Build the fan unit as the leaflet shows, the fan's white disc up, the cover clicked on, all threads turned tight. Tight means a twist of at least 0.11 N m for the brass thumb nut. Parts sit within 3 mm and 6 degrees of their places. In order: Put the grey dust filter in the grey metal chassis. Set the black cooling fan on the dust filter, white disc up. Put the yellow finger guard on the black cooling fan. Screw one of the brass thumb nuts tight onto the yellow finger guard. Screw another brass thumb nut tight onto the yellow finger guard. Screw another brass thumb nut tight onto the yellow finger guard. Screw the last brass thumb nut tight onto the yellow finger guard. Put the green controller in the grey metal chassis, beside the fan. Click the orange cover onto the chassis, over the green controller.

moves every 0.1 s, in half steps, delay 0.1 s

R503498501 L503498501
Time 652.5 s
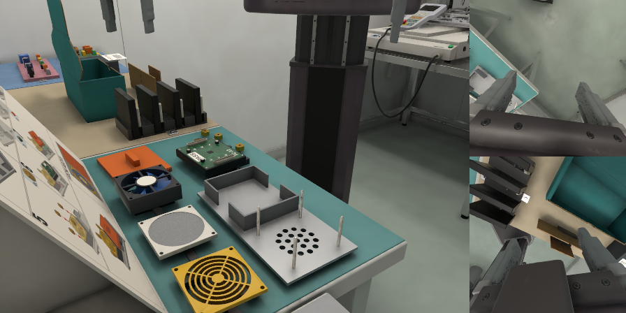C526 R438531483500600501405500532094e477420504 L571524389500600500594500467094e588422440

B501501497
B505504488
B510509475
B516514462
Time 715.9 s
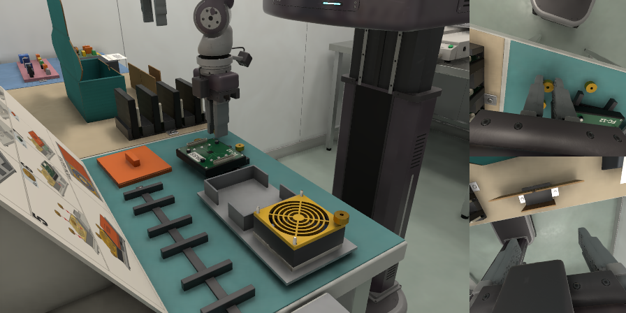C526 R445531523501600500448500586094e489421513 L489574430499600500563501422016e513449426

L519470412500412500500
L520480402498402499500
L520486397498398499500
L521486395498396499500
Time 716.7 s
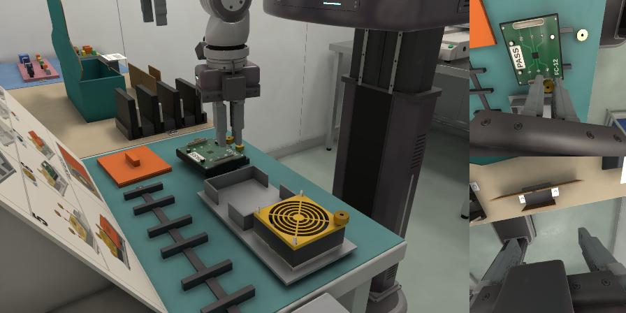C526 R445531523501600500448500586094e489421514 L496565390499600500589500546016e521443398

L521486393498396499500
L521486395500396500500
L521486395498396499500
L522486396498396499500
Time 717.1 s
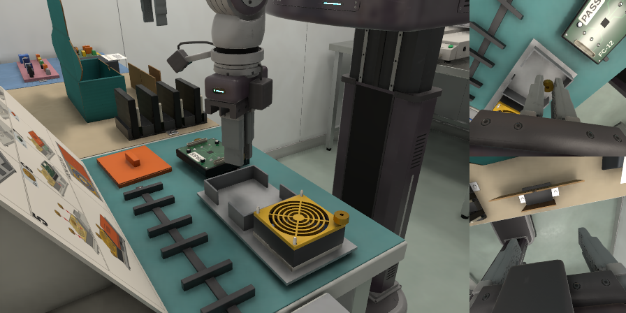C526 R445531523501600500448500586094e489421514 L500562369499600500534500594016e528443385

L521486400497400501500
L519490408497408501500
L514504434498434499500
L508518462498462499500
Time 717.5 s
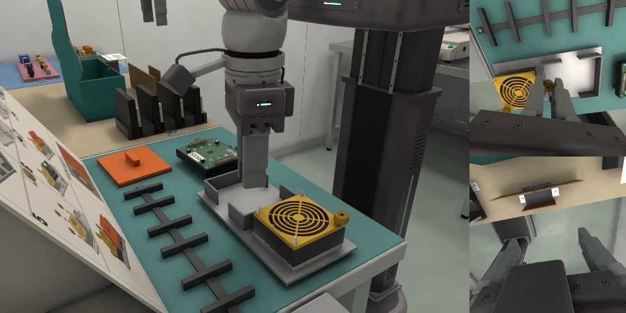C526 R445531523501600500448500586094e489421514 L504560349499600500467500594016e532445376

L505518485498484499500
L502508496
hold
hold
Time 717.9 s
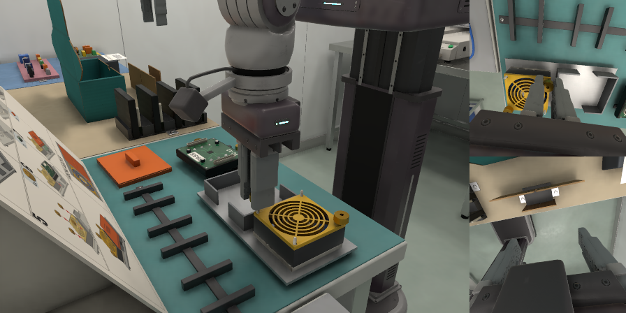C526 R445531523501600500448500586094e489421514 L504563346500600499457501590016e532448374

L504502502501500503500
L504506502
L505510504
L505510504
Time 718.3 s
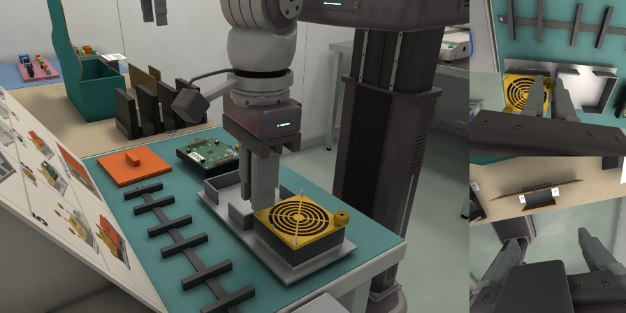C526 R445531523501600500448500586094e489421514 L504564346499600499457500590016e532448374

L505512502
L502512501
L500508500
L502502501
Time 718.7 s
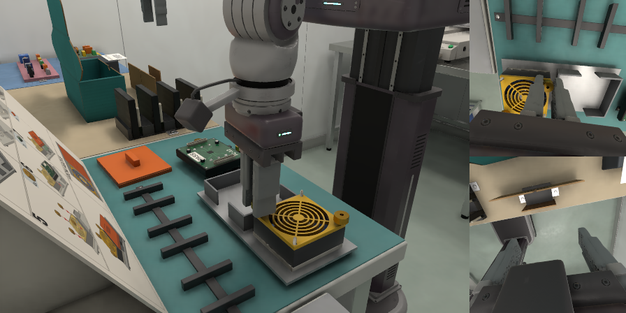C526 R445531523501600500448500586094e489421514 L505567347499600499457500590017e532450373

hold
hold
L502502501500550500500
L502502501500600500500
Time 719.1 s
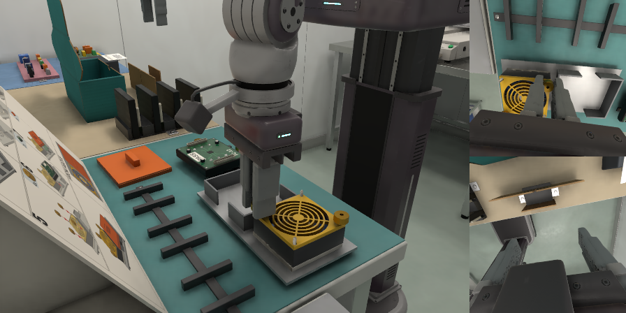C526 R445531523501600500448500586094e489421514 L505567347499600499468500595016e532450373

L502502501500624500500
L502502501498624499500
L501502503498626499500
L501502503498626499500
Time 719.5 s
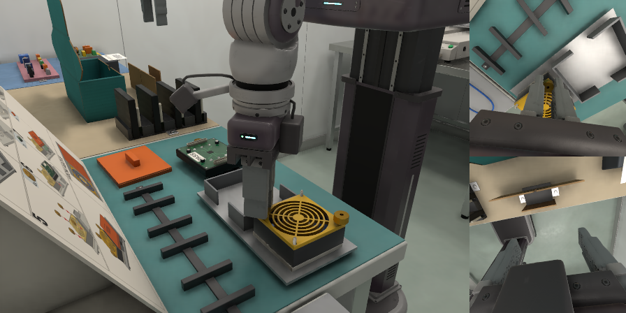C526 R445531523501600500448500586094e489421514 L505567347499600499553501585016e532450373

L501502503500626500500
L501502503500626500500
L501500503500628500500
L501500503500628500500
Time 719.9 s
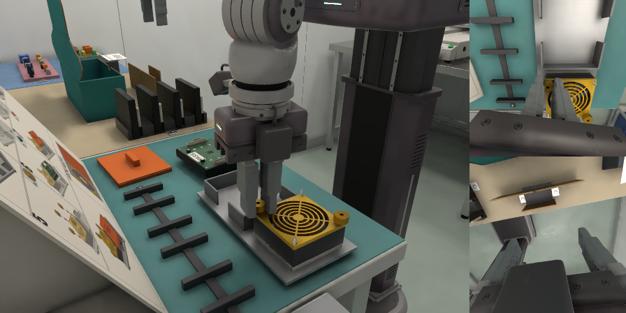C526 R445531523501600500448500586094e489421514 L505567347499600500599501512016e532451373

L503500503500626500500
L503500503500626500500
L503500503500626500500
L503500503497626501500
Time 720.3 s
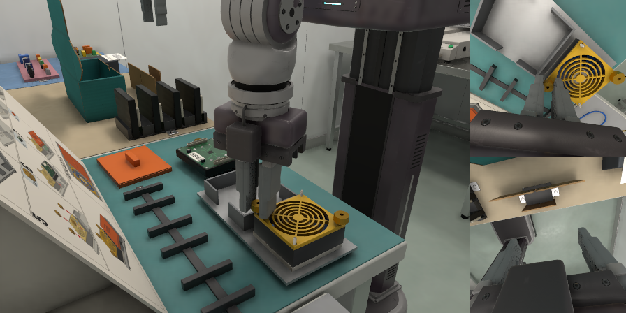C526 R445531523501600500448500586094e489421514 L504567347499600500571501430016e532451373

L503500503497626501500
L504500502500626500500
L504500502501626498500
L504500502498626499500
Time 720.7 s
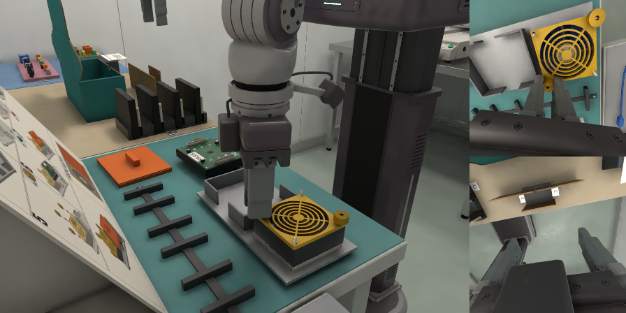C526 R445531523501600500448500586094e489421514 L504567347499600500489500401016e532451373

L504500502498626499500
L504500502498624499500
L504500502498624499500
L504500502497624501500
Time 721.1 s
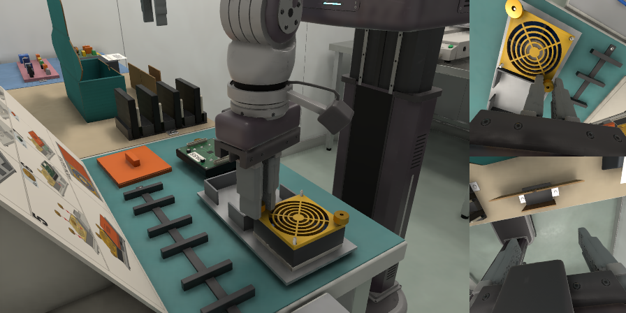C526 R445531523501600500448500586094e489421514 L505567347499600500415499447016e532451374

L503500499499626502500
L503500499500622500500
L503500499498610499500
L502500501497588501510
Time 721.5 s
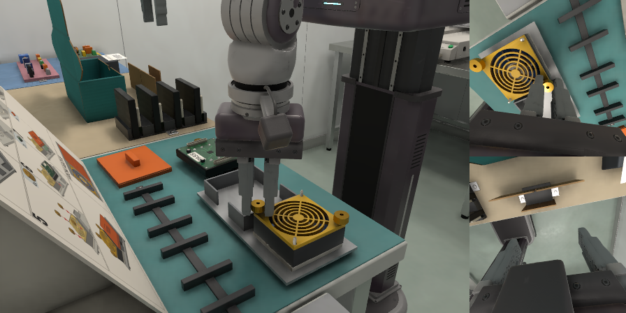C526 R445531523501600500448500586094e489421514 L505567347499600500404499529016e532451373

L502500501500552500500
L502500501500520500500
hold
hold
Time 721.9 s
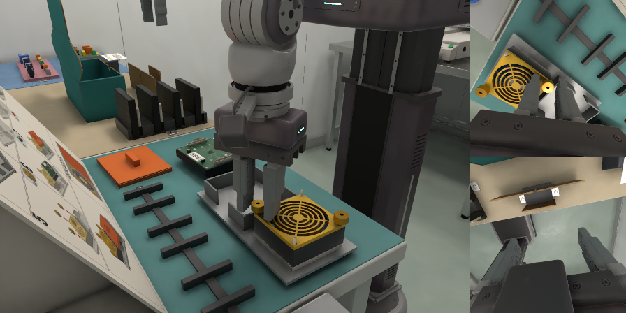C526 R445531523501600500448500586094e489421514 L505567347499600499414499551026e532451374

hold
L503498499500450500500
L503498499500400500500
L502498501502376501500
L502498501502376501500
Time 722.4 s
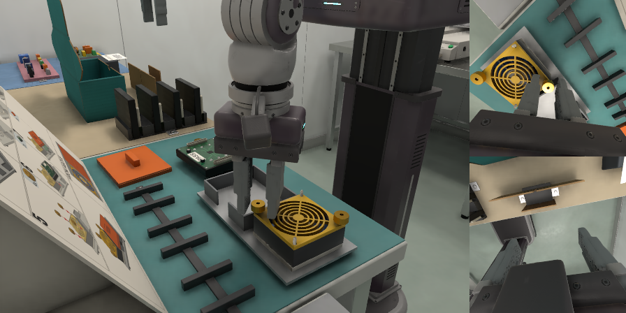C526 R445531523501600500448500586094e489421514 L505567347499600499400499508026e532451374

L502498501500376500500
L502498501500376500500
L502500501502374501500
L502500501502374501500
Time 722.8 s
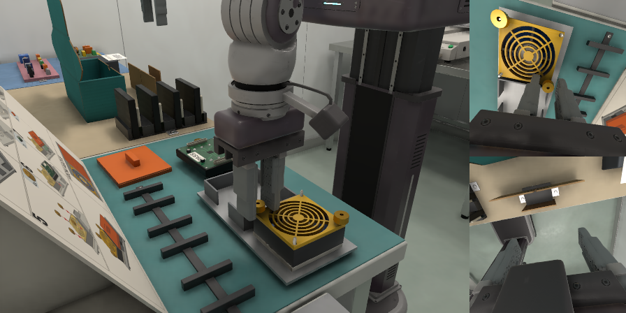C526 R445531523501600500448500586094e489421514 L505567347499600499431499427026e532451373

L502498501503376499500
L502498501503376499500
L502498501500374500500
L502498501500374500500
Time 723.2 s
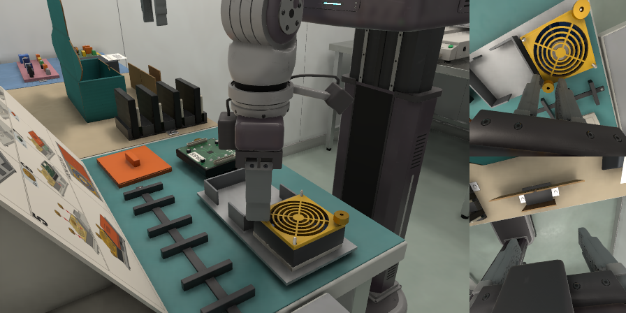C526 R445531523501600500448500586094e489421514 L505567347499600500514500401026e532451373

L502498501502376501500
L502500501502376501500
L502500501500376500500
L502498501500374500500
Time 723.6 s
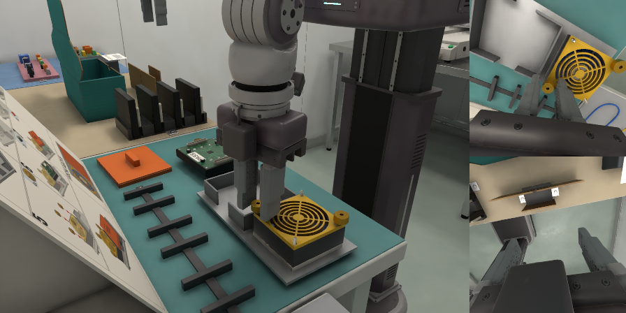C526 R445531523501600500448500586094e489421514 L505567347499600500586501449026e532451373

L502498501502376501500
L502498501502376501500
L503498499502376501500
L503498499500374500500
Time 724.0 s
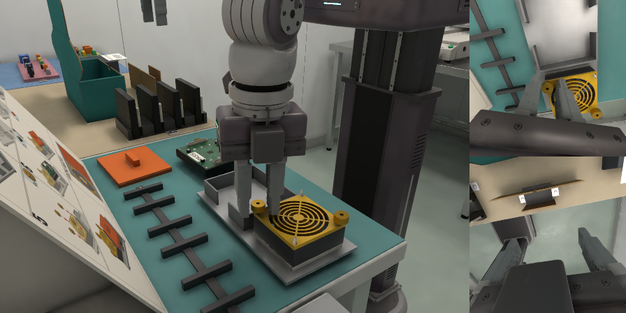C526 R445531523501600500448500586094e489421514 L505567347499600500593501536026e532451373

L502498501500374500500
L502498501502376501500
L502498501502376501500
L502500501500378500500
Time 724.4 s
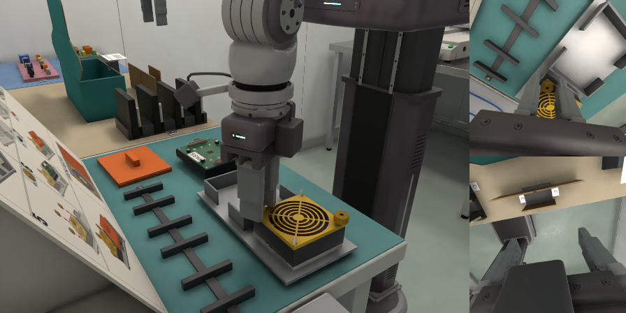C526 R445531523501600500448500586094e489421514 L505567347498600500530501595026e532451373

L502500501500394500500
L502498501500418500484
L502498501500454500500
L502498501500482500500
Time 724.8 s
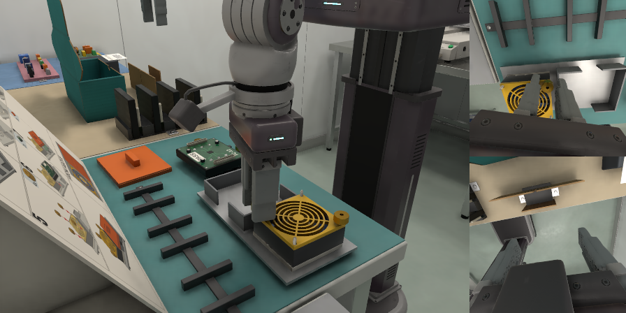C526 R445531523501600500448500586094e489421514 L505567347499600499463500593017e532451373

hold
L502498501500500500492
hold
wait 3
L502498501500550500500
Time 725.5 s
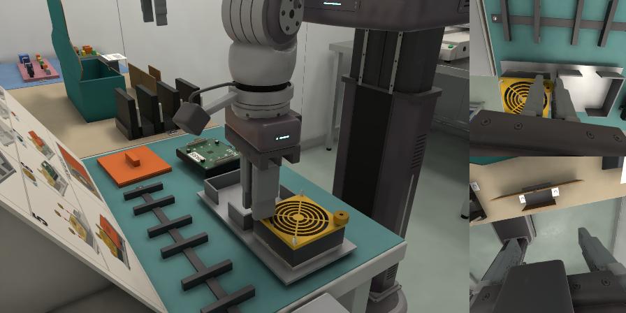C526 R445531523501600500448500586094e489421514 L505567347499600499460500592017e532451373

L502498501500600500500
L502498501499624502500
L502498501499624502500
L502498501498624499500
